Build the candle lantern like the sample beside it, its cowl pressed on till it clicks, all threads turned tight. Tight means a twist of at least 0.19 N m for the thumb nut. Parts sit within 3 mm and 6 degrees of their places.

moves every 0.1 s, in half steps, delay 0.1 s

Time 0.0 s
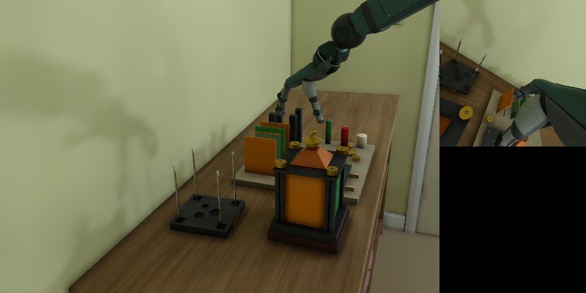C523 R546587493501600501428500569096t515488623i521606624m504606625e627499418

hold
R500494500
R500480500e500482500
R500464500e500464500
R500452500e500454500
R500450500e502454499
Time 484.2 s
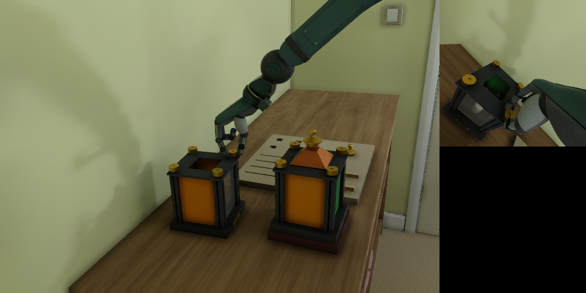C523 R502605482500600499407501536008t511529625i522560625m507544569e598500450

Ri496485494
hold
Rt501500499i497501500
Rt499497499i499504500
Rt498496499i499505500
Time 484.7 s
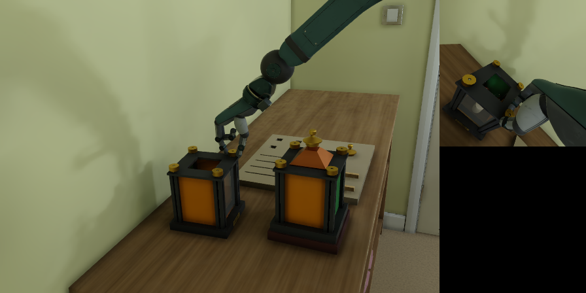C523 R502605482500600499407501536012t518527624i515563625m507544569e598500450

Rt495497500i502503500
Rt490500500i508500500
Rt485504500i513496500
Rt486507500i514493500
Rt493509499i507492499
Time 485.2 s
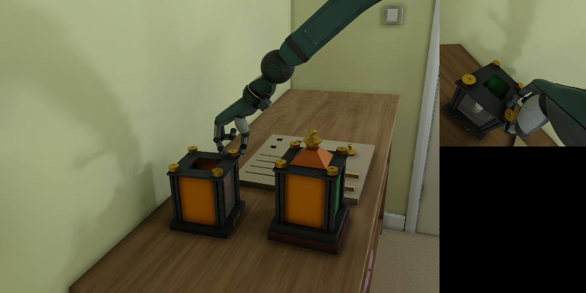C523 R502605482500600499407501536011t503528624i527563625m507544569e598500450

Rt503512499i499489497
Rt511515498i493485495
Rt512516498i492485495
Rt514511498i494489496
Rt514511498i493489496
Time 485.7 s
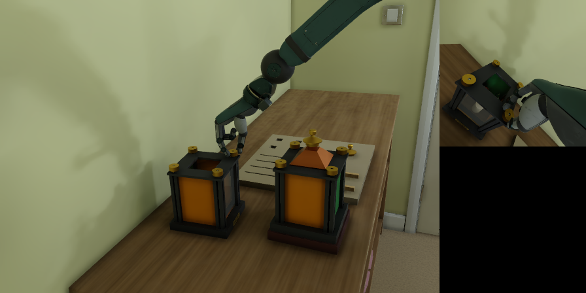C523 R502604482500600499407501536001t503534624i527556625m507544569e598500450

Rt515512497i494489495
Rt514513496i494488494
Rt514515495i495487494
Rt513517494i495486493
hold
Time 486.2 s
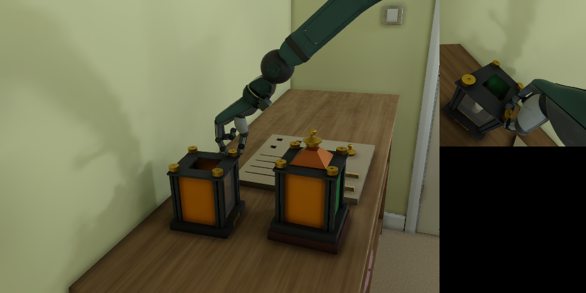C523 R502604482500600500407500536008t511529625i520560625m507544569e598500450

Rt510519494i498485494
hold
Rt503498499i498503500
Rt502496499i499505500
Rt500496499
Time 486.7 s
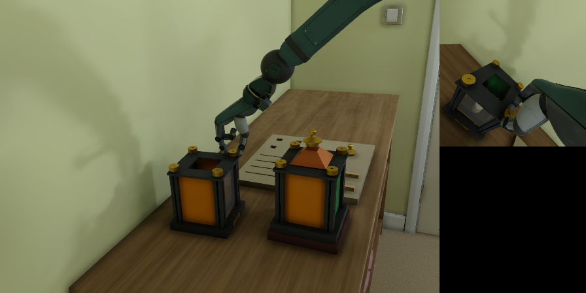C523 R502605482500600500407501536012t516527624i515564625m507544569e598500450

Rt493498500i505502500
Rt487502500i511498500
Rt484506500i514494500
Rt489508500i510493500
Rt499510500i502491499
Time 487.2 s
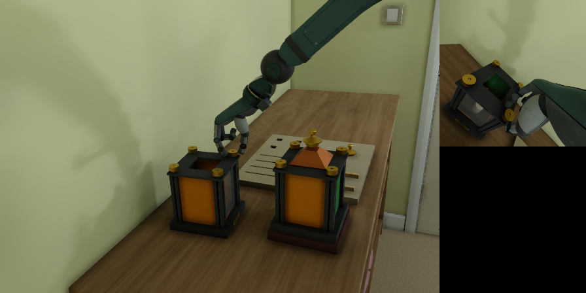C523 R502605482500600499407501536008t501530624i529561625m507544569e598500450

Rt509514498i495486496
Rt513516497i492484494
Rt514511499i494489496
Rt514510498
Rt514511497i494489495
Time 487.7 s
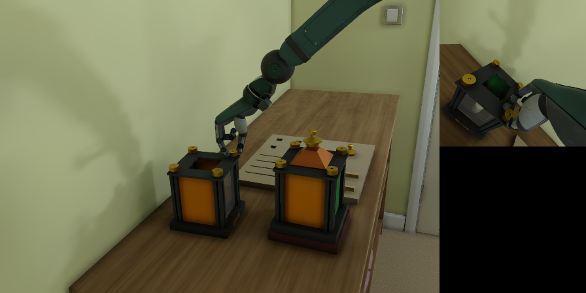C523 R502604482500600499407501536002t504533625i527557625m507544569e598500450

Rt514513496i494488494
Rt514514495i494487493
Ri494487494
Rt513517494
hold
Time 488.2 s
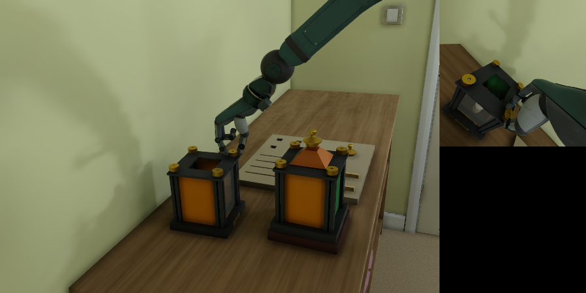C523 R502605482500600499407501536009t511529625i519561625m507544569e598500450

Rt510519494
Rt504500499i498501500
Rt503497499i498504500
Rt502496500i498505500
Rt497497500i503503500
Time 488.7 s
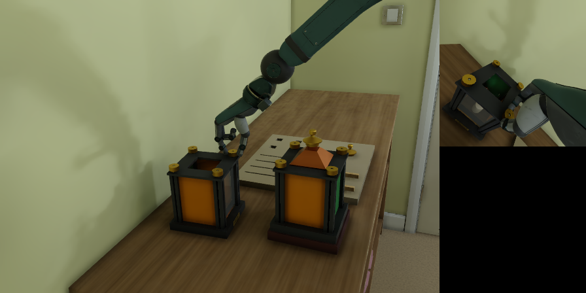C523 R502605482500600500407501535013t517526624i515565625m507544569e598500450

Rt489500500i509500500
Rt485505500i514495500
Rt486507500i512493500
Rt495509500i505491499
Rt505513499i497488497
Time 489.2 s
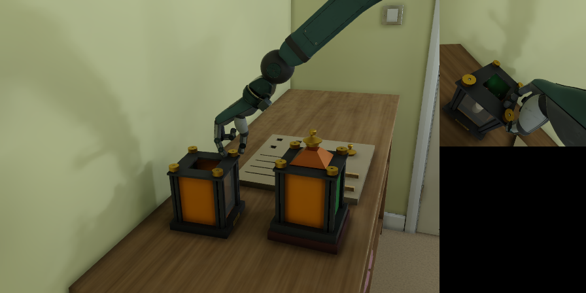C523 R502605482500600499407501536006t500531624i530560625m507544569e598500450

Rt512516498i492484495
Rt514511499i493488496
Rt514511498
Rt514511497
Rt513513496i494488494
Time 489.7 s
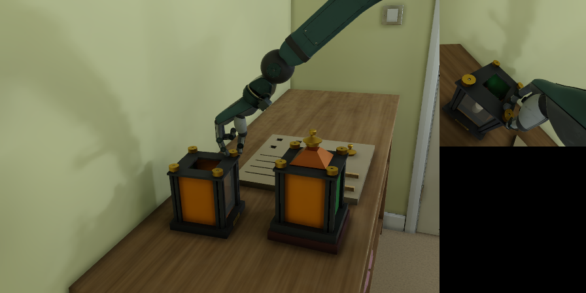C523 R502604482500600499407501536004t505532625i526557625m507544569e598500450

Rt514514495
Ri494487493
Rt513516494
Rt512518494i496485494
Rt511518494
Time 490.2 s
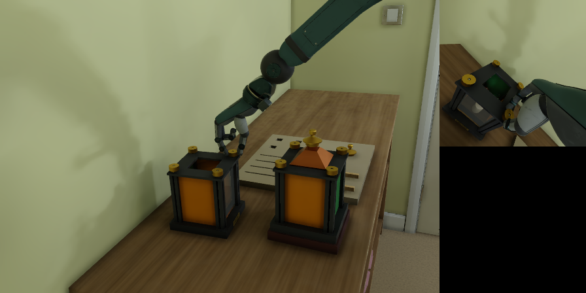C523 R502605482500600499407501536009t511529624i519561625m507544569e598501450

Rt506500500i496501500
Rt504498500i498503500
Rt503496500i499505500
Rt499497499i501503499
Rt492499499i507501499
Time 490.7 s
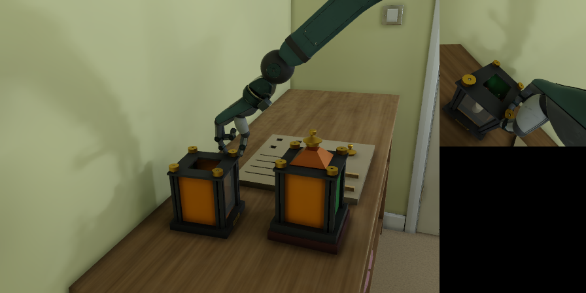C523 R502605482500600499407501536015t517525624i515566625m507544569e598500450

Rt486503500i512497500
Rt485507500i514494500
Rt491508500i509492500
Rt501511499i501489498
Rt509515498i493485496
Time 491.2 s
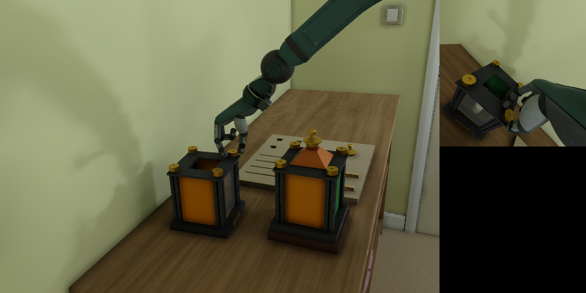C523 R502605482500600499407501536004t501532624i530558625m507544569e598500450

Rt512516497i491484494
Rt514511499i493489496
Rt514511498
Rt514512497
Rt514513496i494488494
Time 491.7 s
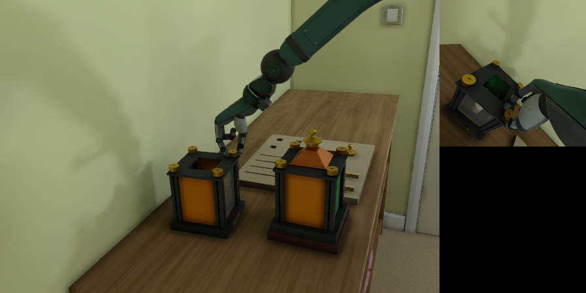C523 R502604482500600499407501536004t505532625i526557625m507544569e598500450

Rt514514495i494487494
Rt514516495i494486494
Rt513517494i496485494
hold
Rt510519494i499484494
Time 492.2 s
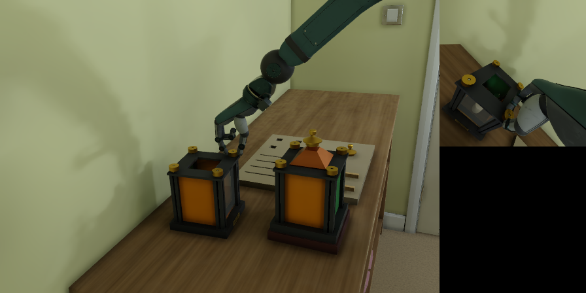C523 R502605482500600500407500536010t513528625i518561625m507544569e598500450

Rt504500499i497502499
Rt501496499i498505499
Rt499496499
Rt494498500i504502500
Rt488501500i510499500
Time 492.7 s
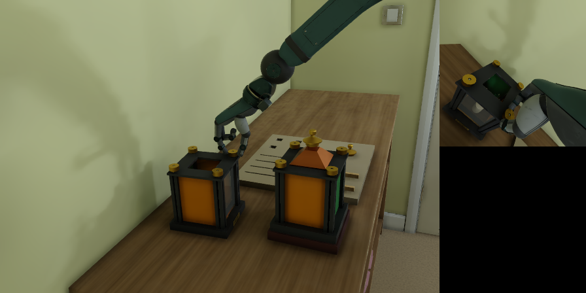C523 R502605482500600499407501536015t516525624i516566625m507544569e598500450

Rt485506500i514495500
R500500500t488508500i511493500
Rt497510500i504491499
Rt506513499i496487497
Rt512516497i492484495
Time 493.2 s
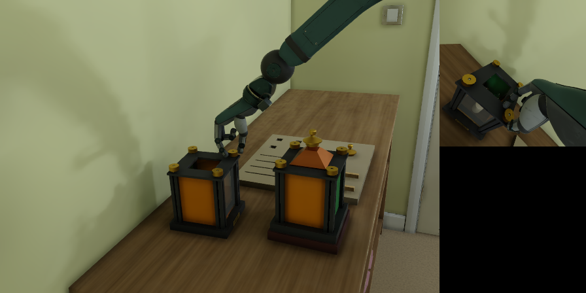C523 R502605482501600499407501536002t502533624i529556624m507544569e598500450

Rt514511498i493488496
Rt514511498
Rt514512497
Rt513514496i494488494
Rt513515495
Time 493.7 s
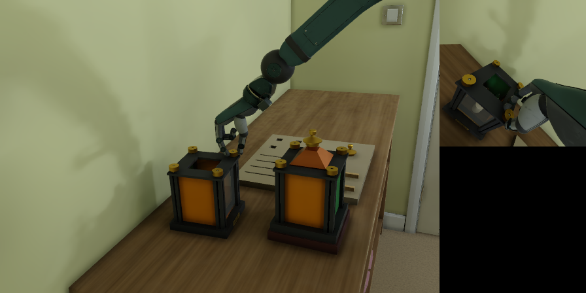C523 R502605482500600499407501536006t507530625i525558625m507544569e598500450

Rt513516495i494487494
Rt512518494
Ri497485494
Rt508519493
Rt502501499i498501500
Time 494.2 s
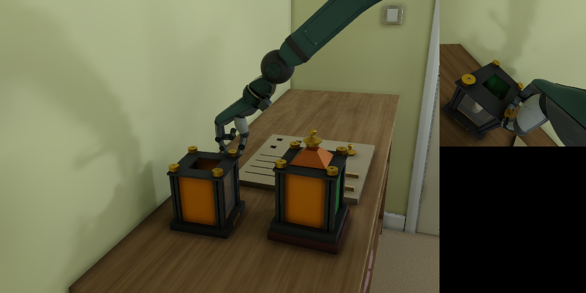C523 R502605482500600500407501536009t516529625i516561625m507544569e598500450

Rt501497499i499504500
Rt500496500i499505500
Rt497497500i502503500
Rt490500500i508500500
Rt485504500i513496500
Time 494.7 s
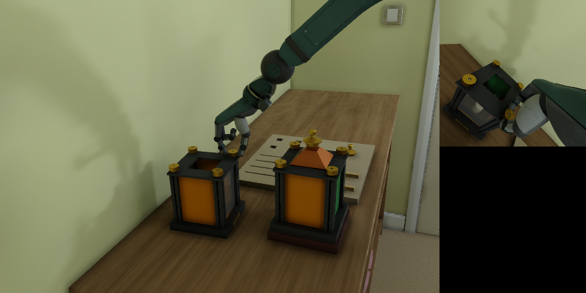C523 R502605482500600499407501536015t514525624i518566625m507544569e598500450

Rt485507500i513493500
Rt493509499i507492499
Rt503512499i499489498
Rt511515498i493485495
Rt512515497i492485494
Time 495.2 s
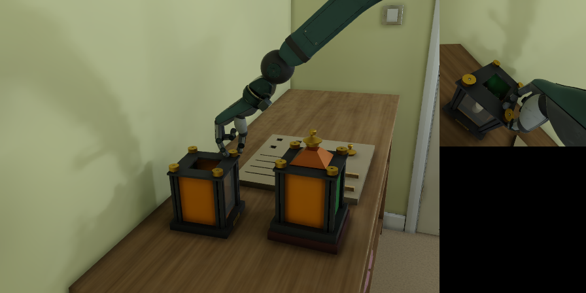C523 R502605482500600499407501536001t502534624i528555624m507544569e598500450

Rt514510499i494489496
Rt514510498
Rt515511497i495489495
Rt514513496i494488494
Rt514514495i493487493
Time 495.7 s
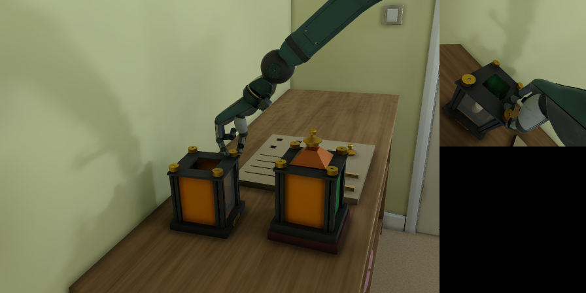C523 R502605482500600499407501536004t506532624i525558625m507544569e598500450

Rt514516495
Rt513517494i496485494
hold
hold
Rt504498500i498503500
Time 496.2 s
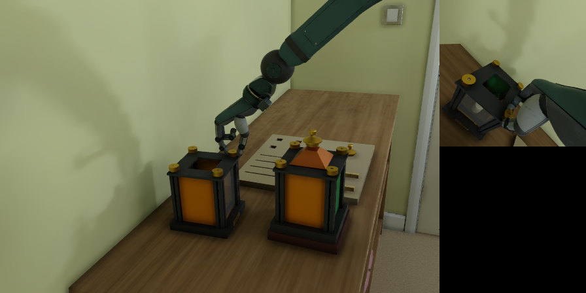C523 R502605482500600500407501536009t514529624i517561625m507544569e598500450

Rt503496500i498505500
Rt501496499
Rt494498499i505502499
Rt487502500i511498500
Rt485506500i514494500
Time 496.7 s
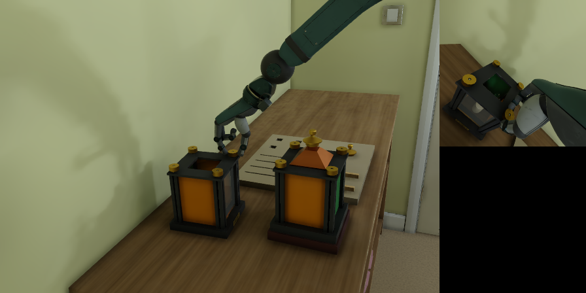C523 R502605482500600499407501536015t511525624i521565625m507544569e598500450

Rt489508500i510493500
Rt499511499i502490498
Rt508514498i495486496
Rt513516497i492484494
Rt514511499i493489496
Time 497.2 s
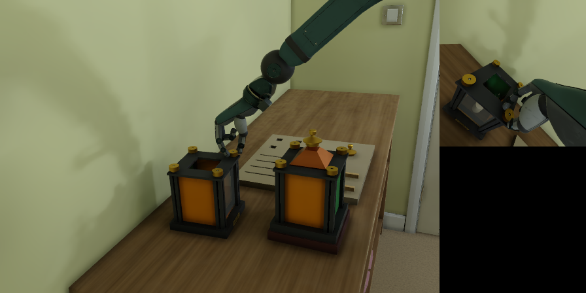C523 R502605482500600499407501536001t503534624i528555624m507544569e598500450

hold
Rt514511497
Rt514513496i494488494
R500502500t514514495
Rt514515495i494487494
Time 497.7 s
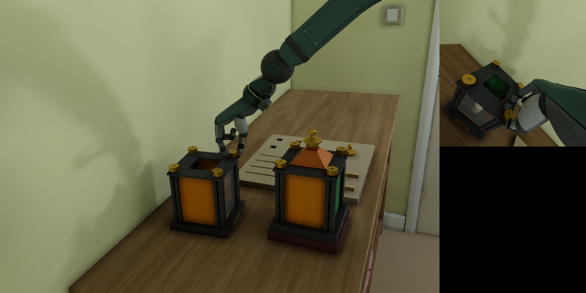C523 R502605482500600500407501536006t507531624i523559625m507544569e598500450

Rt513517494
Ri496485494
Rt511518494
Rt506500500i497502500
Rt505497500i499505500
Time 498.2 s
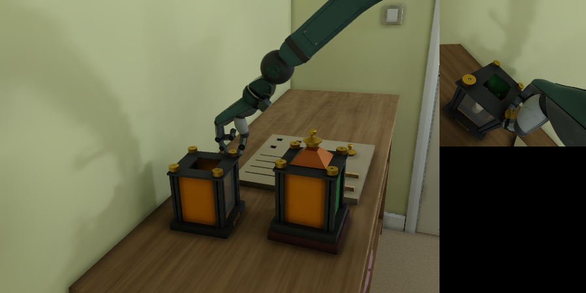C523 R502605482500600500406501535009t513528624i515561625m507544569e598501450

Rt504496500i499505500
Rt498497500i503503500
Rt490500500i509500500
Rt485505500i514495500
Rt486507500i513493500
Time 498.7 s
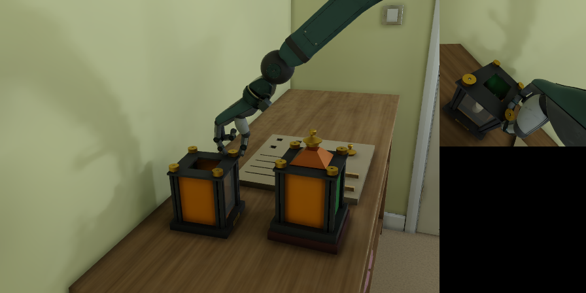C523 R502605482500600499407501536014t507526625i524565625m507544569e598501450

Rt495509499i506491499
Rt505513498i497488497
Rt512516497i492484495
Rt514511499i493488496
hold
